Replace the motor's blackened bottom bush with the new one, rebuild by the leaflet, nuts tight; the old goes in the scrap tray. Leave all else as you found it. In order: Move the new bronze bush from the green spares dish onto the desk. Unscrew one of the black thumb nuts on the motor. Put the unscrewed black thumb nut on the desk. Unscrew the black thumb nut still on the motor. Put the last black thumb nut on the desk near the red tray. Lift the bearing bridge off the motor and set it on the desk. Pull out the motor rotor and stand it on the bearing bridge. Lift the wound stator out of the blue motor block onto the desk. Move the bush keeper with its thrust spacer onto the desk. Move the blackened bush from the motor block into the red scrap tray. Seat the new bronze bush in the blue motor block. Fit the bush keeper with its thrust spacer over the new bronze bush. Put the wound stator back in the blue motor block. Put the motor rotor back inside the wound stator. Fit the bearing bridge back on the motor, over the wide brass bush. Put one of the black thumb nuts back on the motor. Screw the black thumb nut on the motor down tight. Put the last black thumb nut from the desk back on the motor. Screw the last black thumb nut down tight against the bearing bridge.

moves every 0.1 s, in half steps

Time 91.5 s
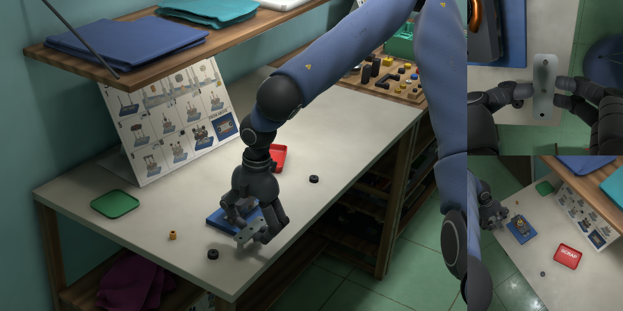C531 R516711527500600500581500441027t500473658i515522660m485522660e603579577

R502536494
R501522496t500506498i500494498m500494498
R501508498t500502499i500498499m500498499
R503500500t500499500i500501500m500501500
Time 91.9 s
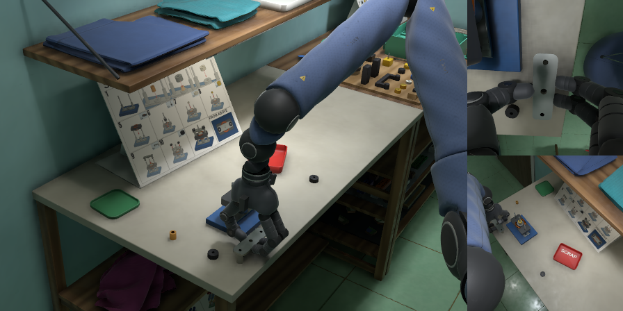C531 R516717527500600500581500441027t500472658i515522660m485522660e600582579

Rt500498500i500502500m500502500
Rt500497500i500503500m500503500
R501498498t500497500i500504500m500503500
Rt500497500
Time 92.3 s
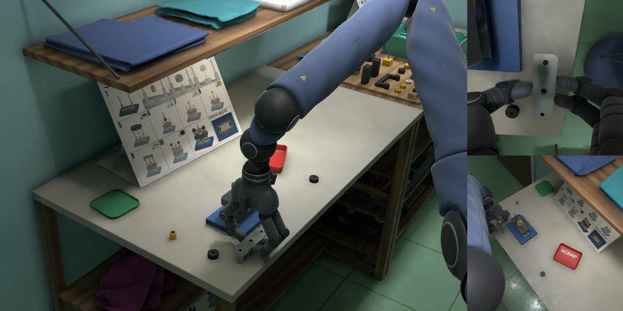C531 R516717527500600500581500441034t500469658i515526660m485525661e600582580

Rt500500499i500503500m500503500
Rt500501500
hold
Rt500501501
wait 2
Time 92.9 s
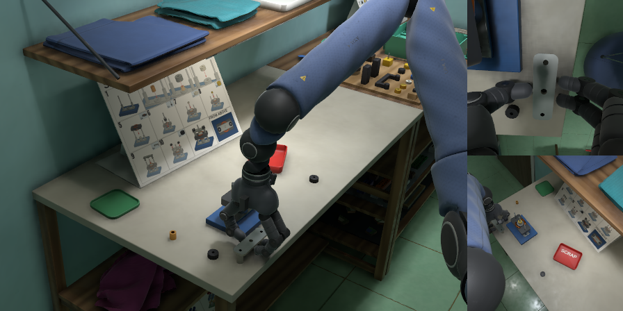C531 R516717527500600500581500441036t500470659i515528661m485528661e600582580

R501486498
R501476498
R502472497
R502476497
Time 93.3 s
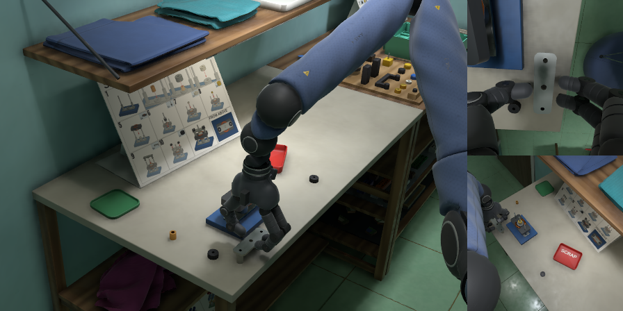C531 R516713527500600500581500441036t500470659i515528661m485528661e602581579

R501486498
hold
R501498498
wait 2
Rt500493507i500507506m500508506
